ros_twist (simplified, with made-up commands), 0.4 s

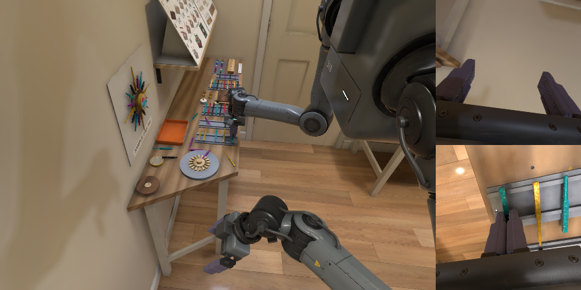R 299 -415 33, 0 0 -100, 100 -2 0, 6. L 330 210 156, 56 0 -83, 0 100 0, 94. Base. Camera 305 520 794, 5 -74 -67, -100 -9 3

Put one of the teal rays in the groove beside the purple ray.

right_twist: {linear: {x: 0.076, y: 0.136, z: 0.025}, angular: {x: -0.01, y: -0.01, z: -0.89}}
right_gripper: {position: 0.000}
left_twist: {linear: {x: 0.000, y: 0.000, z: 0.000}, angular: {x: 0.00, y: 0.00, z: 0.00}}
left_gripper: {position: 0.094}
cmd_vel: {linear: {x: 0.000, y: 0.000}, angular: {z: 0.000}}
